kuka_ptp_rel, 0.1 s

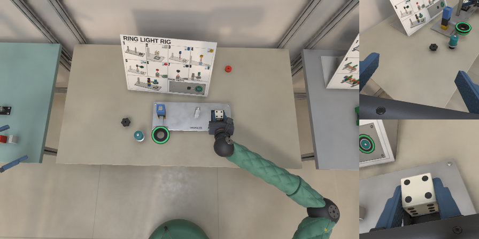R joints 69 44 -71 111 -154 73 67, 894 -159 48, 83 1 -55, 1 -100 0, 39. L joints 31 70 12 102 110 -83 138, 680 594 340, 58 -65 -50, -81 -53 -24, 110. Torso joints 533. Base. Camera 587 29 1106, 25 0 -97, 4 -100 1

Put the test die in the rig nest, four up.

R: PTP_REL {A1 0.22, A2 0.18, A3 -0.60, A4 -0.20, A5 0.22, A6 -0.81, A7 -0.09}
R: GRIP(66.4)
